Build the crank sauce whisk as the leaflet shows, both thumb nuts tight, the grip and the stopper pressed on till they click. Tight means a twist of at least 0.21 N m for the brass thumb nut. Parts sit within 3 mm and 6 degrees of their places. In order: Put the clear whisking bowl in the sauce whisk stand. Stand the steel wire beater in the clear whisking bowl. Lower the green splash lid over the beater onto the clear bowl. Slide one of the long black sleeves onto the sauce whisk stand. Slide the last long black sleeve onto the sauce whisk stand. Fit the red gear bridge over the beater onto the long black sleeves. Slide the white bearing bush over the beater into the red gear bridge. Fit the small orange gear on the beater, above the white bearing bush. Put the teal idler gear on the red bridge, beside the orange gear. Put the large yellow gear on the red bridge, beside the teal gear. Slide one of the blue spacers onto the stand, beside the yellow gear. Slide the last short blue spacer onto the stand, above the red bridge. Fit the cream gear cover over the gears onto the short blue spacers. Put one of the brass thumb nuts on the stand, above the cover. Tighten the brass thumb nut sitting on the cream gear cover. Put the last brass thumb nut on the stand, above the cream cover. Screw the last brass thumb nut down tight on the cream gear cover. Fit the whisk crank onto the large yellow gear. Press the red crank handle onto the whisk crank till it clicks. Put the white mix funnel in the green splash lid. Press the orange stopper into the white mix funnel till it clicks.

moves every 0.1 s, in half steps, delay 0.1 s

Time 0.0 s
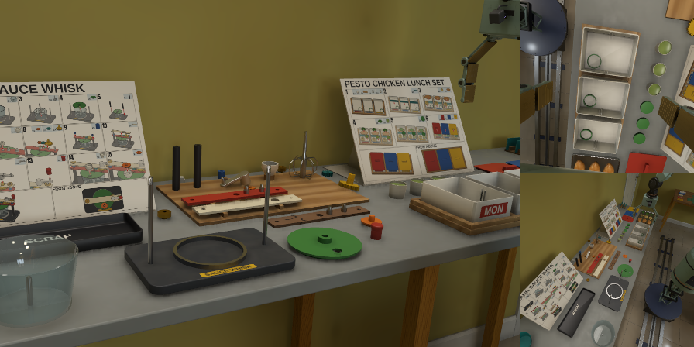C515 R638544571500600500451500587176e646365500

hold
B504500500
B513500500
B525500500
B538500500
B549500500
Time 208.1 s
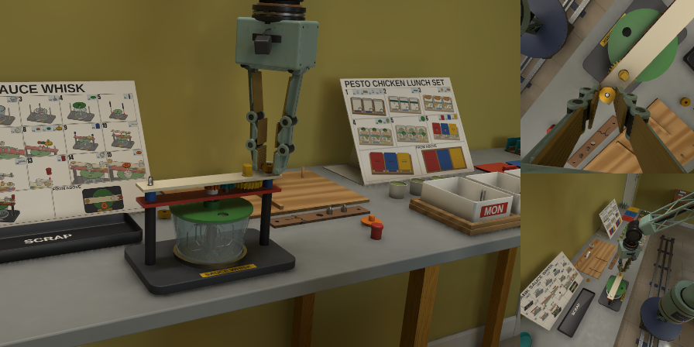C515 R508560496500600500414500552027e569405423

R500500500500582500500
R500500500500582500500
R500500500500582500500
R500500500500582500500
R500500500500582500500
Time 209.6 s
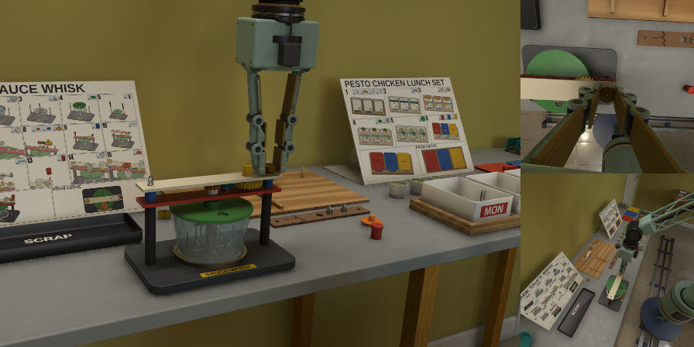C515 R508560496500600500594500534027e569406423

R500500502500582500500
R500500502500580500500
R500500502500580500500
R500500502500582500500
R500500502500582500500
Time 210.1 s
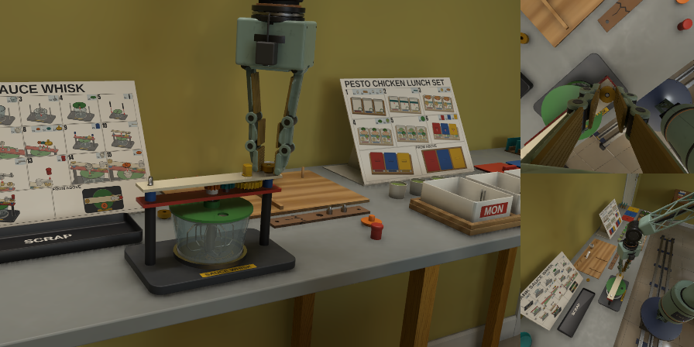C515 R508560496500600500592500462027e569406423

R500500502500582500500
R500500502500582500500
R500500502502582500500
R502500501502582500500
R502500501500582500500
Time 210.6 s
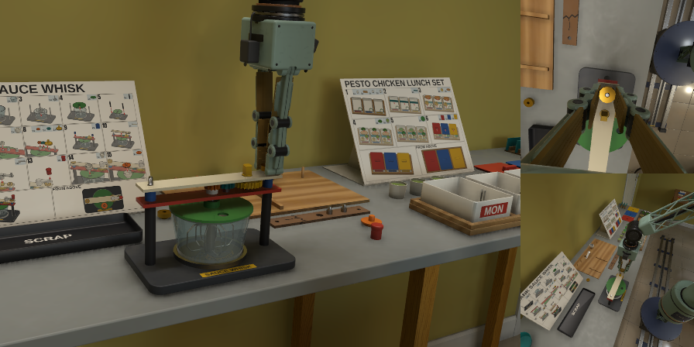C515 R508560496500600500541500409027e569406423

R502500501500582500500
R502500501500582500500
R502500500500580500500
R502500500500572500500
R502500500500558500500
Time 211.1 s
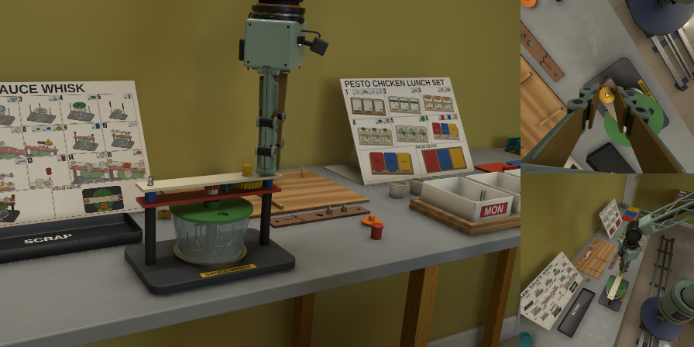C515 R508560496500600500468500405027e569406423

R502500500500534500500
R502500500500512500500
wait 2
R502500500500500500510
R502500500500500500508
hold
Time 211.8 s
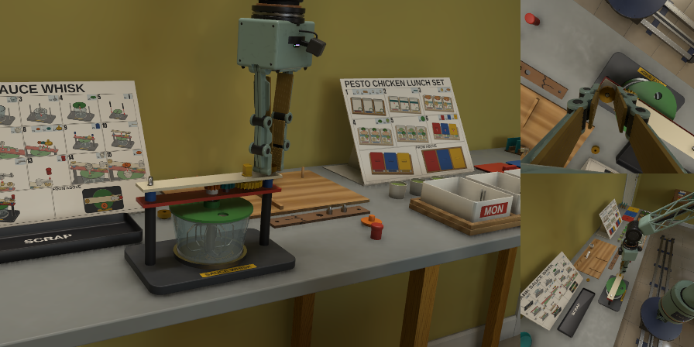C515 R508560496500600500443500418027e569406423

hold
hold
hold
hold
hold
hold
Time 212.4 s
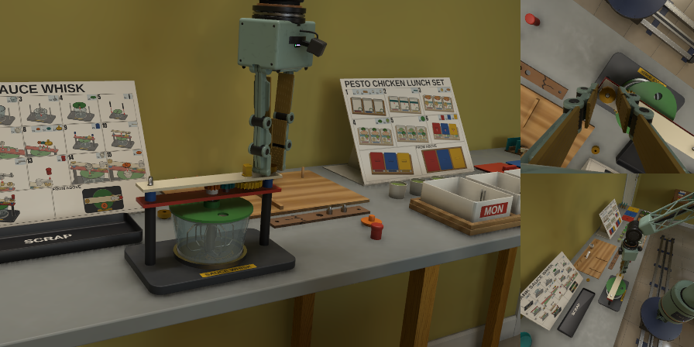C515 R508560496500600500443500418035e569406423

hold
R500500500500476500500
R500500500500452500500
R500500500500432500500
R500500500500424500500
R500500500500420500500
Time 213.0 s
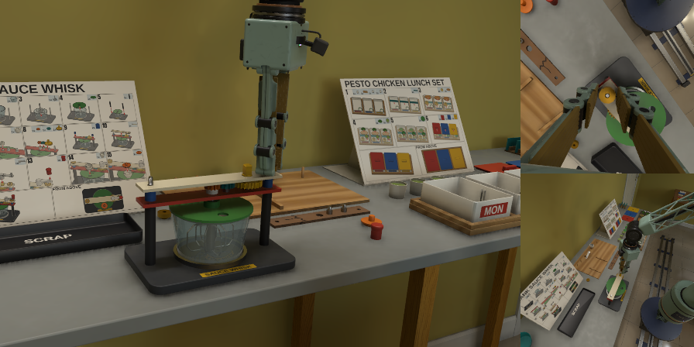C515 R508560496500600500477500403035e569406423

R500500500500418500500
R500500500500418500500
R500500500500418500500
R500500500500418500500
R500500500500418500500
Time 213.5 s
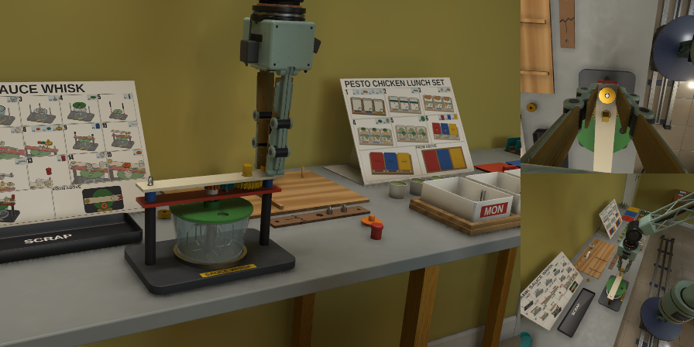C515 R508560496500600500555500417035e569406423

R500500500500418500500
R500500500500418500500
R500500500500418500500
R500500500500418500500
R500500500500420500500
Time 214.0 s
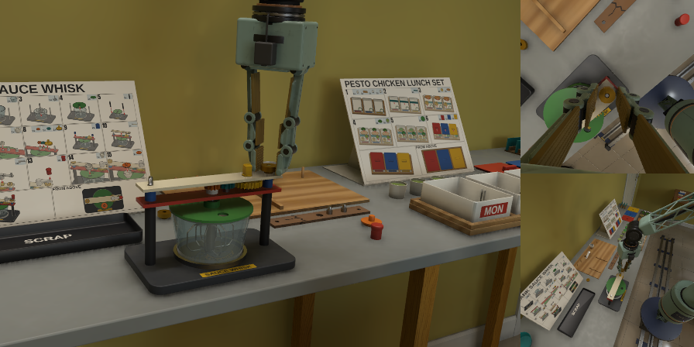C515 R508560496500600500595500470035e569406423

R500500500500420500500
R500500500500418500500
R500500500500418500500
R500500500500418500500
R500500500500418500500
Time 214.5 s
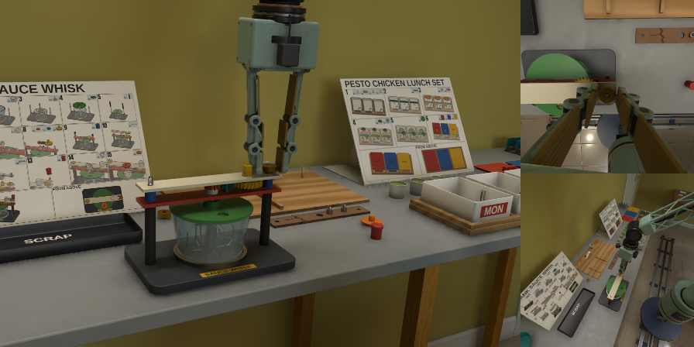C515 R508560496500600500591500542035e569406423

R500500500500418500500
R500500500500420500500
R500500500500420500500
R500500500500418500500
R500500500502418500500
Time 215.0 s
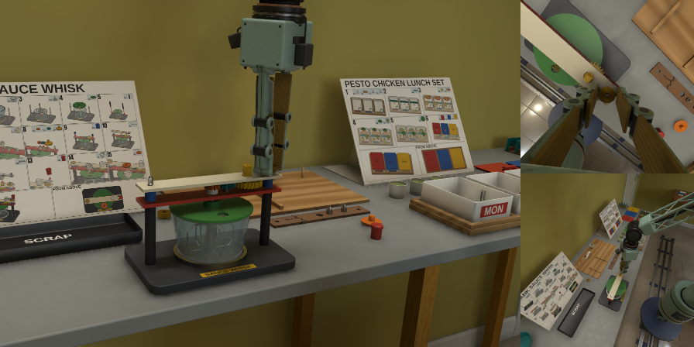C515 R508560496500600500538500592035e569406423

R500500500502418500500
R500500500500418500500
R500500500500418500500
R500500500500418500500
R500500500500420500500
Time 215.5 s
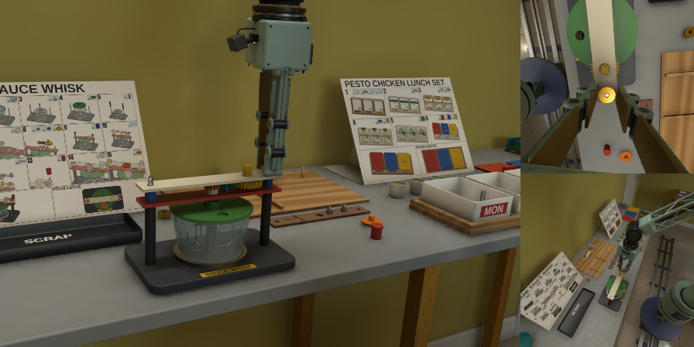C515 R508560496500600500457500591035e569405423

R500500502500420500500
R500500500500418500500
R500500498500418500500
R500500500500418500500
R500500500500418500500
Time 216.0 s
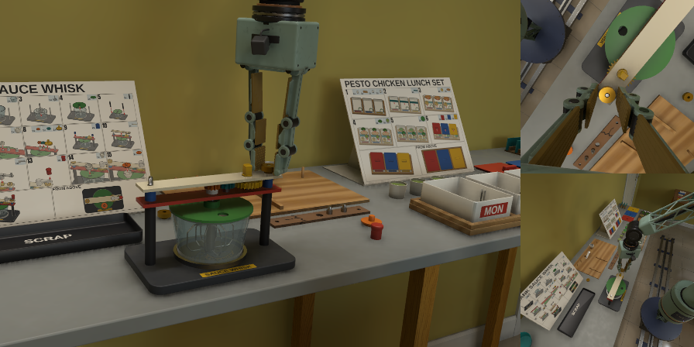C515 R508560496500600500411500545035e569406423

R500500500500420500500
R500500500500430500500
R500500500500442500500
R500500500500466500500
hold
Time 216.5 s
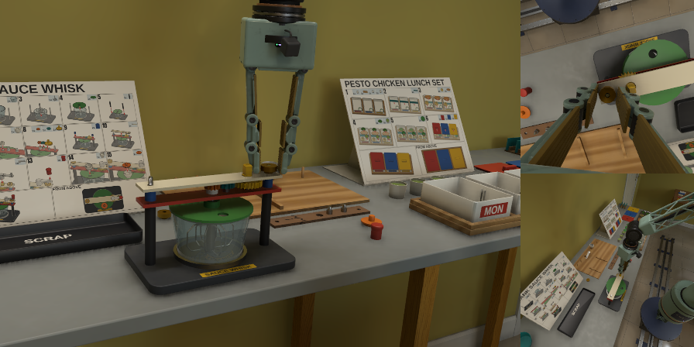C515 R508560496500600500401500483035e569406423

hold
hold
R500500500500500500465
hold
hold
hold
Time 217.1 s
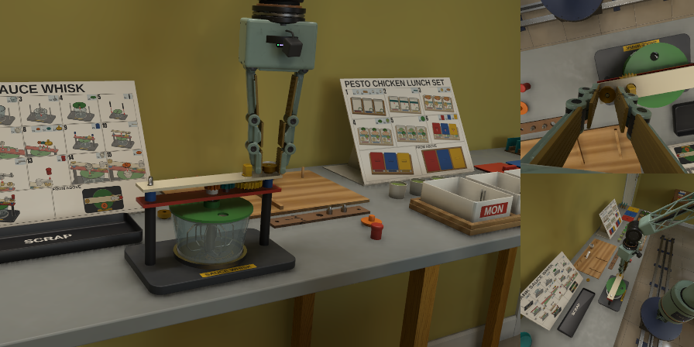C515 R508560496500600500402500481028e569406423

hold
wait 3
R500498500500524500500
R500498500500548500500
R500498500500566500500
R500498500500576500500
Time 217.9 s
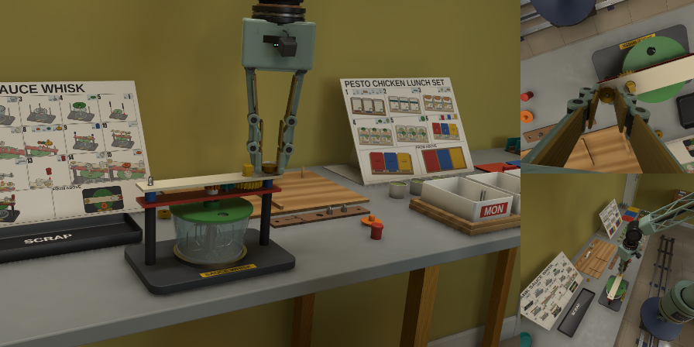C515 R508560496500600500400500498027e569406423

R500498500500582500500
R500498500500582500500
R500498500500582500500
R500498500500582500500
R500498500500582500500
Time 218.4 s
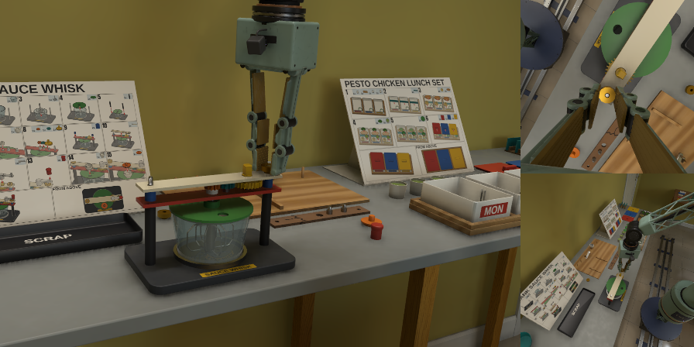C515 R508560496500600500424500565027e569406423

R500498500500582500500
R500498500500582500500
R500498500500582500500
R500498500500582500500
R500498500500582500500
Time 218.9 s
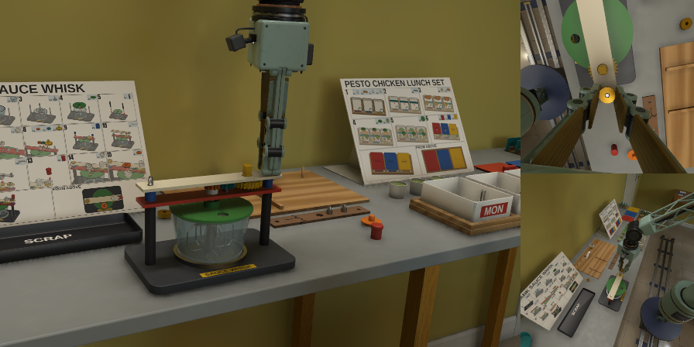C515 R508560496500600500488500599027e569406423

R500498500500582500500
R500498500500582500500
R500498500500582500500
R500498500500582500500
R500498500500582500500
